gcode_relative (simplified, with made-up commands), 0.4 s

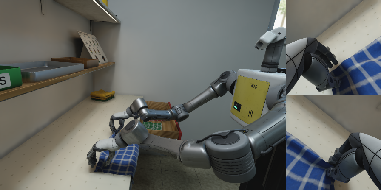R 800 -152 828, 21 -2 -98, 97 -7 22, 0, tips 16 36 134, 25 51 135, 7 53 136, -12 52 131. L 819 137 828, 21 -2 -98, -98 6 -21, 33, tips 15 -26 134, 25 -75 135, 7 -75 135, -12 -75 132. Base. Camera 681 741 1313, -5 -96 -26, -100 3 7

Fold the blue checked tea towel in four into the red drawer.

T2 G91 G1 X-7.0 Y-0.2 Z35.2 A0.2 B-0.7 C-0.5 S58.3
T2 M100 (thumb) -2.8 13.1 0.0
T2 M100 (index) 0.0 -13.0 0.1
T2 M100 (middle) 0.0 -13.4 0.0
T2 M100 (ring) 0.0 -13.8 0.1
